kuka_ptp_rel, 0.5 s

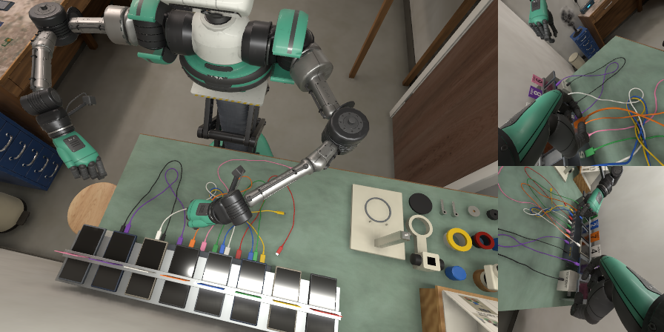R joints 116 85 -104 118 99 -52 -41, 484 -288 235, 35 -16 -92, 42 91 1, 15, tips 17 26 106, 18 68 108, 6 43 74, -10 40 66, -22 39 60. L joints 92 39 -89 86 112 -61 -50, 523 53 160, 5 1 -100, 0 100 1, 2, tips 18 -34 106, 18 -58 108, 6 -45 63, -10 -42 56, -22 -42 51. Torso joints 262. Base. Camera 672 218 909, -41 -9 -91, -20 98 0

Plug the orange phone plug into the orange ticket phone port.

R: PTP_REL {A1 -0.01, A2 0.07, A3 -0.01, A4 0.01, A5 0.03, A6 0.02, A7 -0.08}
R: GRIP(14.7)
L: PTP_REL {A1 -4.35, A2 -11.67, A3 1.11, A4 -16.97, A5 -0.01, A6 0.07, A7 -7.37}
L: GRIP(0.1)
